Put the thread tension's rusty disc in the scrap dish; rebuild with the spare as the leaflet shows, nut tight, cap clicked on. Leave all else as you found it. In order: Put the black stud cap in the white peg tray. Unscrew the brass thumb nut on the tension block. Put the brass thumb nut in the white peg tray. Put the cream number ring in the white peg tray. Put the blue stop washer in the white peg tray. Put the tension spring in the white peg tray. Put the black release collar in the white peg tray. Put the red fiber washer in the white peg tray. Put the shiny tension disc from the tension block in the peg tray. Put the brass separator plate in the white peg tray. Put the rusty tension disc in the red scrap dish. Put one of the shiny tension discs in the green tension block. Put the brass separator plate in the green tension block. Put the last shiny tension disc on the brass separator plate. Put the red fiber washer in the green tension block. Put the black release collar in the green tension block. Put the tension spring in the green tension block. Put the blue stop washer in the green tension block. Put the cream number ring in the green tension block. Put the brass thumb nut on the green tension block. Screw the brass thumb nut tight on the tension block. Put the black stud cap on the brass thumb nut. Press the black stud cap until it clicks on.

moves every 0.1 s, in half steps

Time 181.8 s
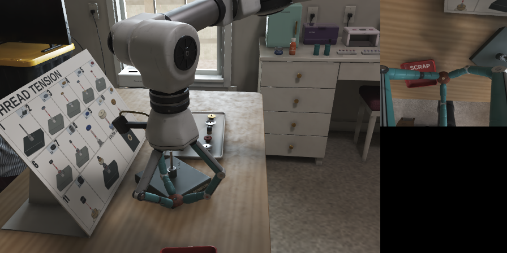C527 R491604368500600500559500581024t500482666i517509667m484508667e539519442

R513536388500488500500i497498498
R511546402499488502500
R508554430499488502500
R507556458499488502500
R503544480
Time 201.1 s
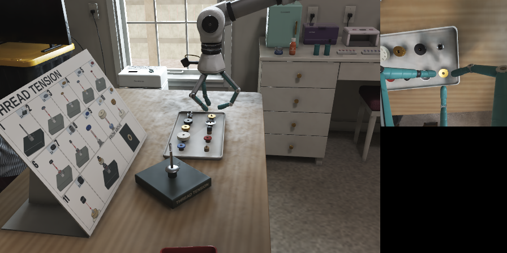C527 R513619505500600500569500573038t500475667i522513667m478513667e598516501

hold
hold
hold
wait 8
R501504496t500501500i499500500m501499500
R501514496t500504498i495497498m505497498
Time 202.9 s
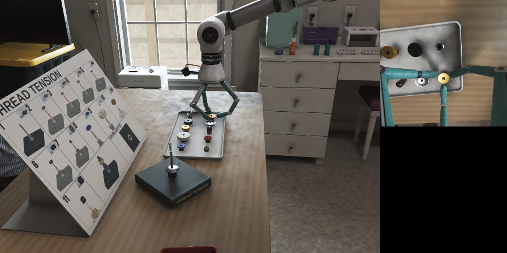C527 R513626504500600500569500573033t500477667i520512667m480511667e596519499

R501500496
hold
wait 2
Rt500502500i497499500m502499500
Rt500504500i496497500m504498500
Rt500504500i496497500
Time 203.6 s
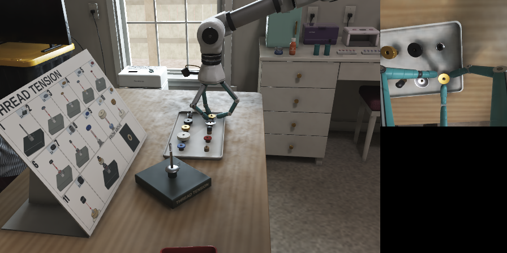C527 R513626504500600500569500573031t500478667i519511668m481511667e596519499

Rt500504500i496497500m504498500
Rt500504500i495498500m504498500
Rt500504501i499500500m504497501
Rt500501499i497499498m502499499
Rt500504497i494496496m505497496
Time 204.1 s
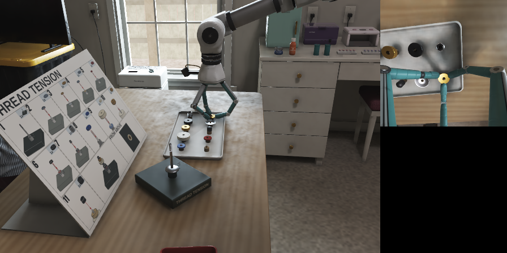C527 R513626504500600500569500573022t500482667i515509668m485509668e596519499

Rt500506495i491494494m508496494
Rt500503498i495497497m505498497
Ri496499499m503499499
hold
hold
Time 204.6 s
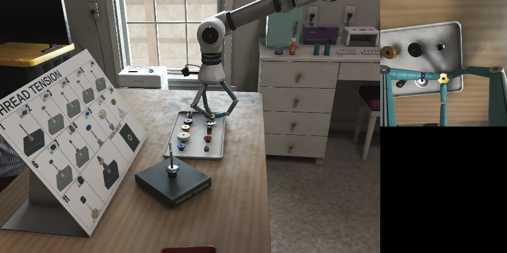C527 R513626504500600500569500573018t500485665i514507666m486508666e596519499

R501494498
R501488498
R501478498
R502468494
R496454483
R490446466
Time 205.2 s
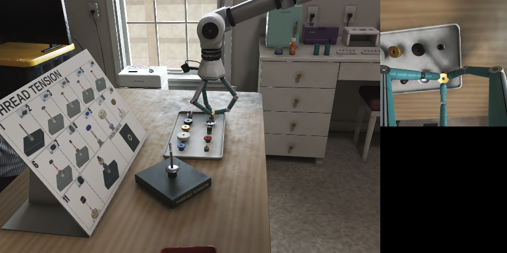C527 R513622504500600500569500573018t500485665i514507667m485508666e597517500

R481444437500502500500
R474448409
R467454390
R464458383501502498500i496498498
R465460381
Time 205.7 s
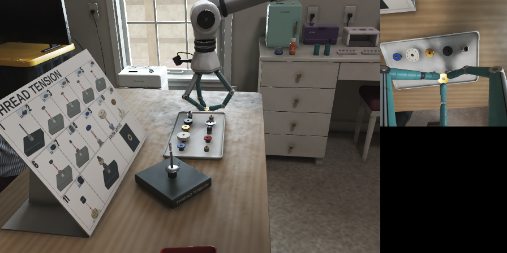C527 R508612488500600500569500572018t500485665i514507667m485508666e592514499

R465462381500504500500m504499498
R465462379e446492476
R465462381498504499500e443488473
R465464381e440492468
R465464381
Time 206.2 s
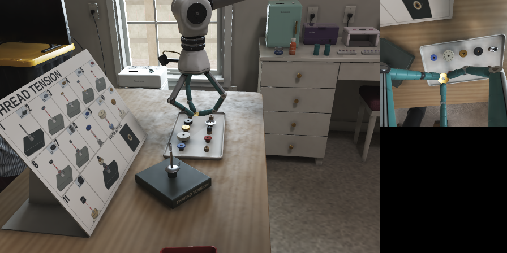C527 R499604461500600500571500570018t500485665i514507667m486508666e580512493

R465464381500502500500
R465462381t500500501
R465462381500502500500
R465464381500504500500
R466468386
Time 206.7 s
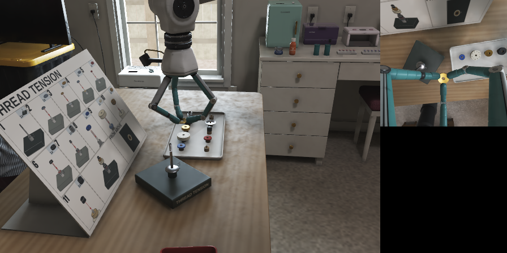C527 R492597438500600500572500569018t500485666i514507667m486508666e565511483

R468476394
R475494413
R484514436500502500500
R493524465
R498522485499502502500
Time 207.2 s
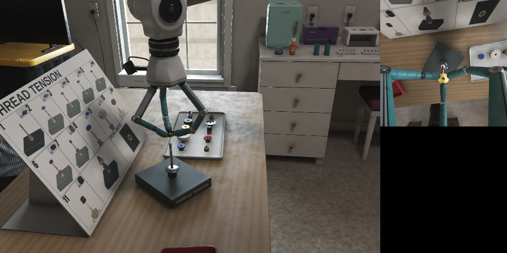C527 R486596418501600500573499568018t500485666i514507667m486508666e555512472

R501512496
hold
hold
hold
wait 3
R501508498
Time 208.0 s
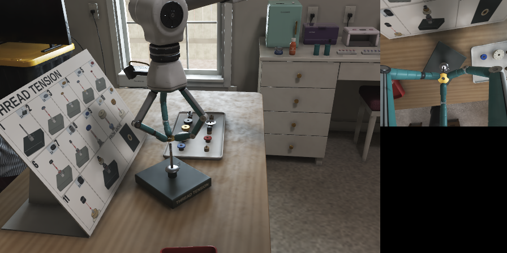C527 R486598418500600500574500568018t500485666i514507667m486508666e556513472

R501518498
R501522498
R501516498
hold
hold
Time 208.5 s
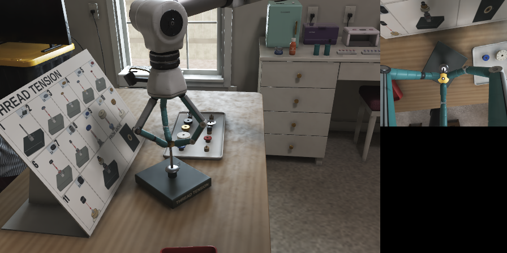C527 R486602418500600500574500567018t500485666i514507667m486508666e556515472

hold
R503510497
R503526497
R502550499
R501564498
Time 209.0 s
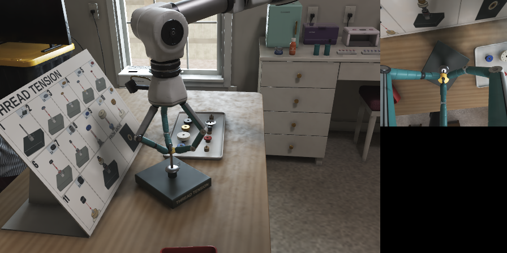C527 R486607418500600500574500567018t500485666i514507667m486508666e556517471

R501564498
R501552496
R503534497
R502520499
hold
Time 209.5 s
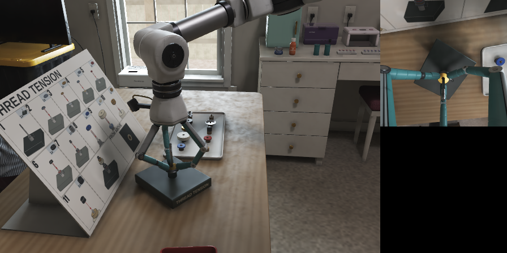C527 R486617418500600500574500567019t500485666i514507667m486508666e556522469

hold
hold
hold
Ri498499499m502499500
Ri499500500m501500500
Rt500499500i501501500m499501500
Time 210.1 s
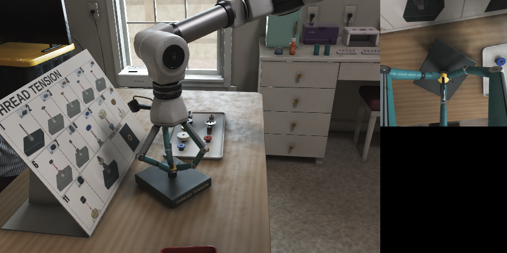C527 R486617418500600500574500568019t500485666i514507667m486508667e556523469

Rt500498500i502501500m498501499
Rt500497500i503501500m497501500
Rt500496500i503502500m497502500
Rt500493500i507504500m494504500
Rt500493501i506504500m495504500
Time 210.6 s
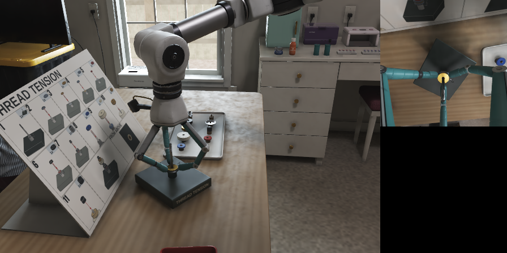C527 R486617418500600500574500568032t500478666i520510667m480511667e556523469

hold
Rt500498501i501502500m499501501
R501492496
R501482496
R501464498
R501444498
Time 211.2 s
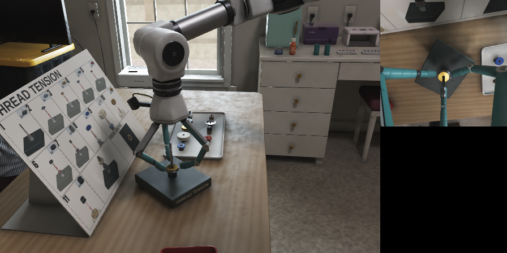C527 R486615418500600500574500568038t500475667i522513667m478513668e556521470

R501426498
R501410498
R508414510
R515428537
R526458567501498498500
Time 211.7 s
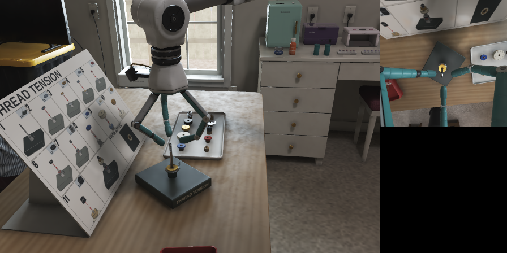C527 R486600419499600500574501568038t500475667i522513667m478513668e557514474

R534484592
R541504606501496498500
R543514612e569494561
R543518614500496500500
R543518612
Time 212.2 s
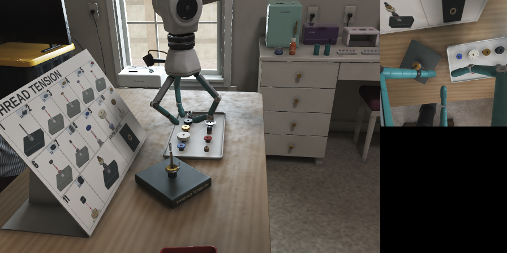C527 R494598440500600500572500569038t500475667i522513667m478513668e571511487

R541520612
R543518612500498500500
R541518612502496501500
R541518612
R543520612
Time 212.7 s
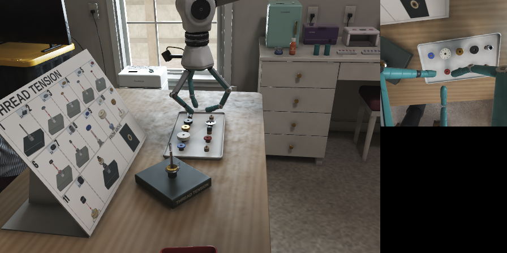C527 R502603465500600500571501571038t500475667i522513667m478513668e586512497

R543522612501498498500
R539530603
R535546590500496500500
R526560567
R517564539
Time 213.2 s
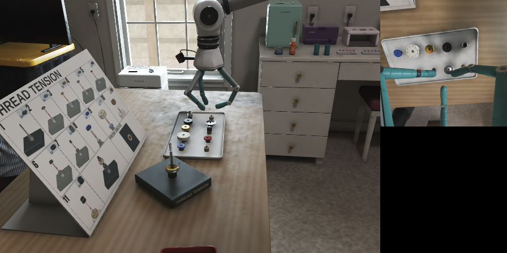C527 R510610488500600499569500572038t500475667i522513667m478513668e596514501

R508554519502498501500
R503540505
R502522499
hold
R501500496
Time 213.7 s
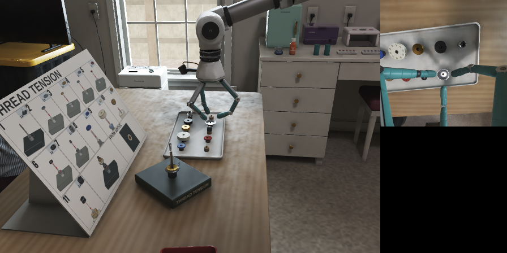C527 R512620492500600500569500573038t500475667i522513667m478513668e596517500

hold
hold
R501498496
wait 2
R501504496
R501512496
R501520496
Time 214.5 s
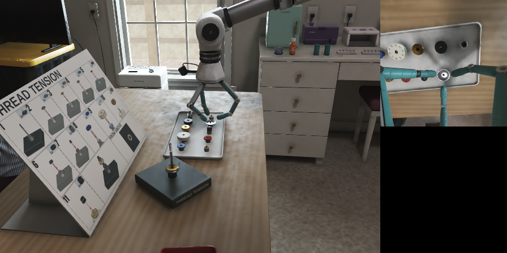C527 R512622492500600500569500573038t500475667i522513667m478513668e595518499

R501522496
R503518497
hold
R502502499
hold
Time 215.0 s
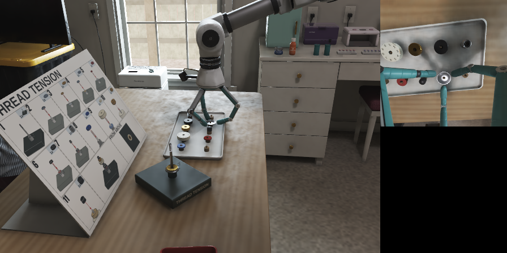C527 R512625492500600500569500573038t500475667i522513667m478513668e595520499

hold
R501498496
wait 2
Rt500504500i496497500m504497500
hold
Rt500504500m504497500
Rt500504500i496498500m505498500
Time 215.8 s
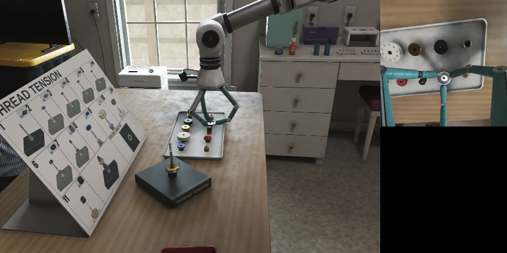C527 R512626492500600500569500573030t500479667i519510667m482510668e595520499

Rt500504500i496498500m505498500
Rt500500501i499500500m501500500
Rt500503498i496498497m504497497
Ri495497497m505497497
Rt500505498i494497498m506497497
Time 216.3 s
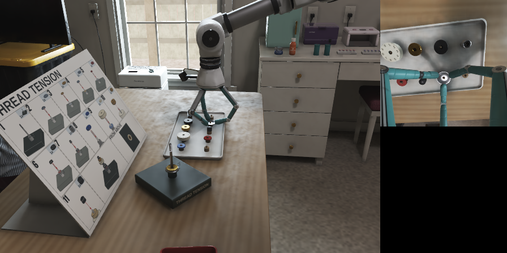C527 R512625492500600500569500573026t500481667i517510667m484509667e595520499

Rt500503499
Rt500503499i494497498m506497498
Ri493496497m507497497
Rt500504498m508496496
Ri492495496
Rt500505498i491495496m509495496
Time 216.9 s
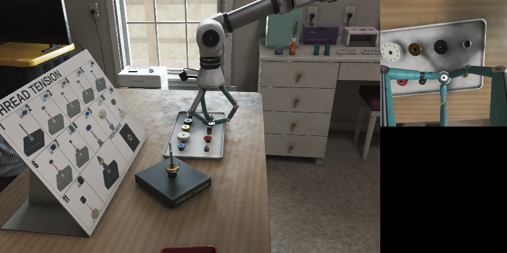C527 R512625492500600500569500573024t500483666i517510667m484509667e595520499

R501494498t500506497i490494495m510495495
R501488498
R501480498t500507496i489493494m512494494
R501468496
R498456485e498476506
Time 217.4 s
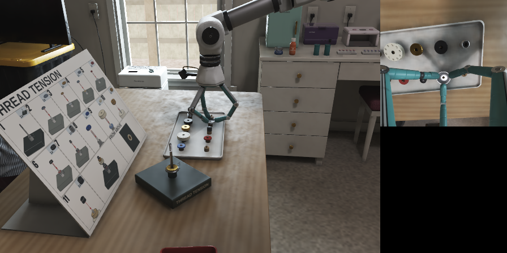C527 R512623492500600500569500573024t500483666i517510667m484508667e595519499

R492446469e495478503
R479442437500502500500e480480497
R471444412e468488490
R464448393501504498500e456486485
R463452387
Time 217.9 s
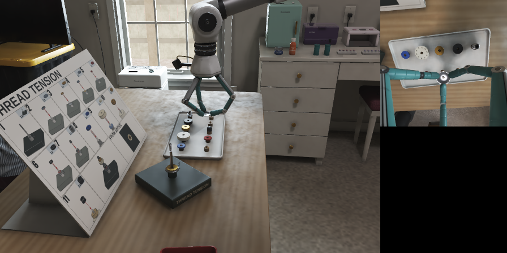C527 R507612479500600500569500572024t500483666i517510667m484508667e591514498

R462454385
R462456385500502500500
R462454385500504500500
R462456385
R462456385
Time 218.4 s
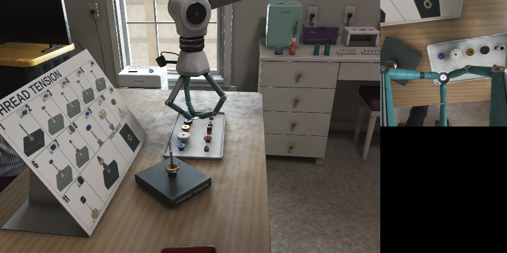C527 R499603457500600500571500570024t500483666i517509667m484508667e577512492

R462456385500502500500
R462456385500504500500
R464456385
R465460390
R467468396499502502500
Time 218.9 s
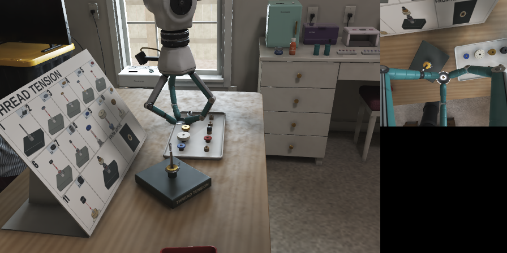C527 R490594430500600500572499569024t500483666i517509667m484508667e562510480

R472490416
R479510437499502502500
R489520464
R496522483500502500500
hold
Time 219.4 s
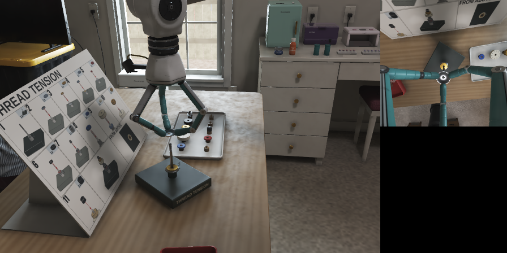C527 R486594418500600500573500568024t500483666i517509667m484508667e555512472

hold
hold
R502498499
hold
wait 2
R501512498
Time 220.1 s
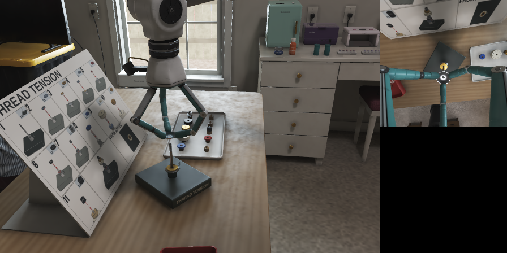C527 R486596418500600500574500568024t500483666i517509667m484508667e555512472

R502526499
R502528499
R502518499
R501510496
R501508496
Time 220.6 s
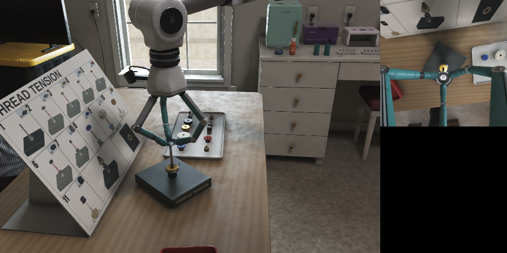C527 R486601418500600500574500568024t500483666i517509667m484508667e555514472

Rt500508496i489492493m513495494
hold
hold
hold
R502510499
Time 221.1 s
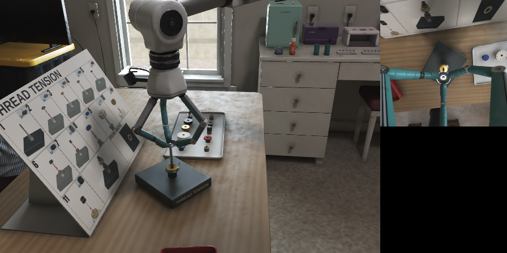C527 R486601418500600500574500568024t500483666i517509667m484509667e555515472

R502524499
R502546499
R501560496
R501562496
R501552498
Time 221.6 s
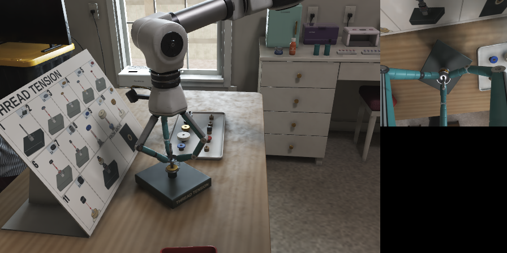C527 R486612418500600500574500568024t500483666i517509667m484509667e555520470

R502534499
R502520499
hold
hold
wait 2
Rt500504498i494496497m506497497
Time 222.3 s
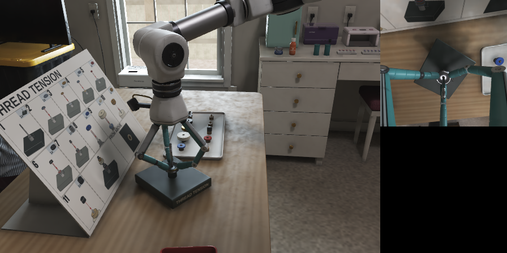C527 R486616418500600500574500568024t500483666i517509667m484509667e555522469

Rt500500501i499500500m501500500
Rt500499500i501500500m499500500
Rt500498500i502501500m498501500
Rt500497500i502501500
Rt500496500i503502500m496502500
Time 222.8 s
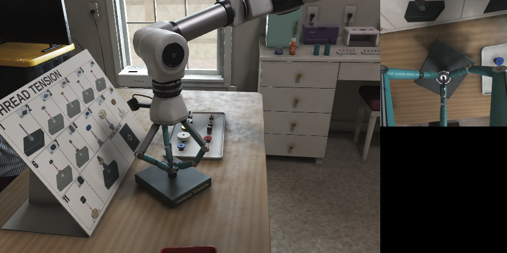C527 R486616418500600500574500568028t500480666i519510667m482509667e555522469

Rt500495500i503502500m496503500
Rt500496501
Ri501502500
Rt500499501
R501492496
R501482496
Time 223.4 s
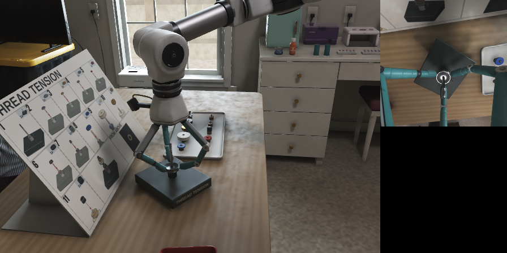C527 R486616418500600500574500568037t500475667i522513667m478512667e555522469

R501466498
R501448498
R501430498
R502416499
R508418510
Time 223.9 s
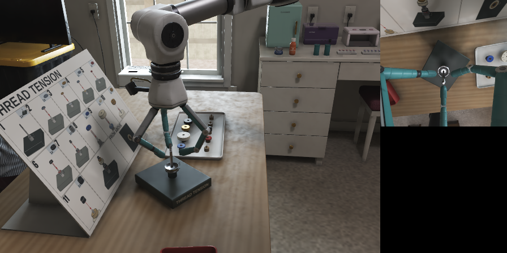C527 R486605418500600500574500568037t500475667i522513667m478512667e555517471

R520430536e523460537
R533458564500498500500
R545484590
R551506604500496500500
R554514609501496498500
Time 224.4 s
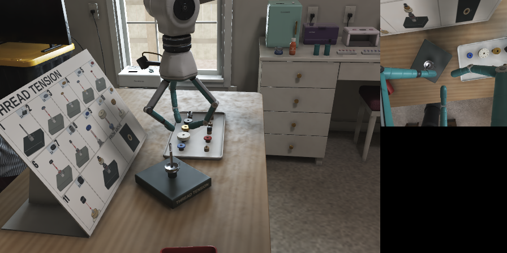C527 R492597432499600500573500569037t500475667i522513667m478512667e565511483

R554518609501496498500
R552518609501496498500
R553524607500496500500
R551530604500496500500
R546546593500496500500
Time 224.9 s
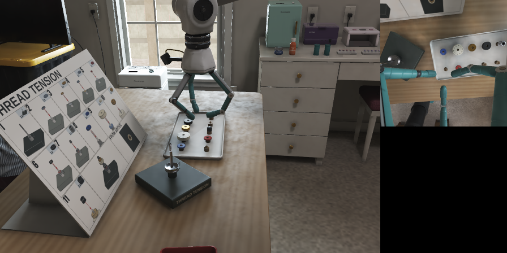C527 R504602456500600500571500571037t500475667i522513667m478512667e582512495

R535566573
R525578548
R514576524500496500500
R506560508
R504542499
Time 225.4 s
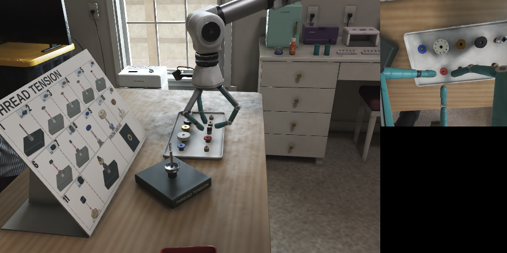C527 R509617467500600499569500573037t500475667i522513667m478512667e588517497

R502524499
R502510499502500501500
hold
hold
hold
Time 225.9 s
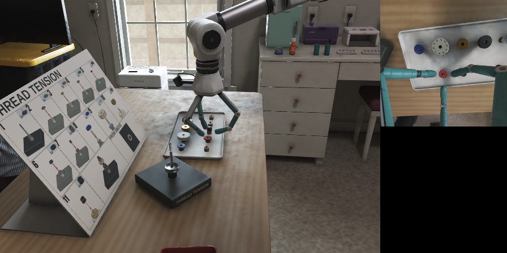C527 R509621467500600500569500573037t500475667i522513667m478512667e588519496

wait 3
R499504496i500499500
R499512496t500503499i496497499m504498499
R499520496t500502500i498499500m502499500
R501522496t500502499i498499499m502499499
R501518496t500506498i494497498m506497498
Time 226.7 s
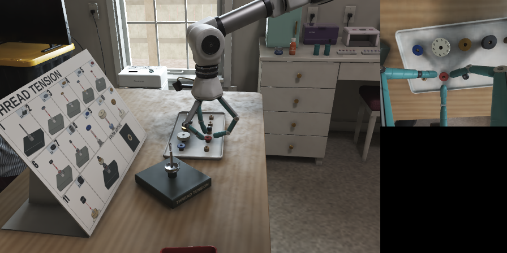C527 R508624467500600500569500573032t500477667i519511667m481511667e587520495

R503510497t500501500i499499500m501499500
R501504498t500504499i495497499m505497499
Rt500498502i503502502m497502502
hold
hold
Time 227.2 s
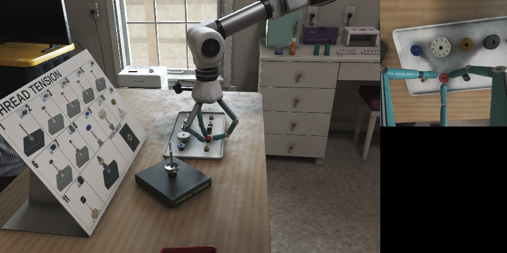C527 R508625467500600500569500573029t500479667i518511667m482511667e587521495

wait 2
Rt500505500i496497500m504497500
hold
Rt500505500i496497500m504497500
Rt500505500i496498500m504498500
Rt500505500i496498500m504498500
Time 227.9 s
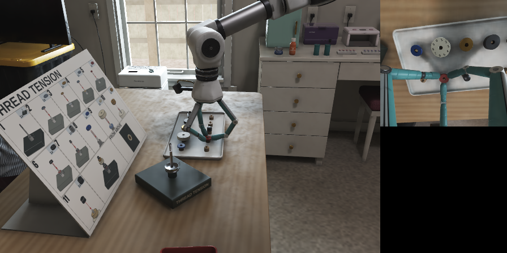C527 R508625467500600500569500573020t500484667i514508668m485508667e587521495

Rt500501500i499500500m501500500
Rt500503498i495497497m505497497
R502498499t500503497m505497496
Rt500504498i494497497m506497497
hold
